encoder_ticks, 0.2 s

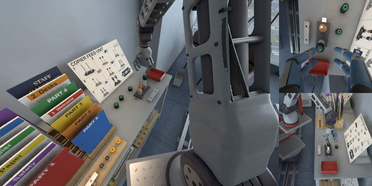R joints -6 32 95 1 53 -54, 883 59 178, 1 1 -100, 51 86 1, 46, tips 18 -31 147, 18 31 147, -18 31 147, -18 -31 147. Torso joints 363. Head -9 47. Camera 306 177 574, 67 -11 -73, -16 -99 0
1984,2412,3125,2054,2646,1435,46,18,-31,147,18,31,147,-18,31,147,-18,-31,147,363,1943,2586

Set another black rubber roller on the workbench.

2007,2434,3146,2048,2605,1404,47,18,-31,147,18,31,147,-18,31,147,-18,-31,147,363,1941,2585
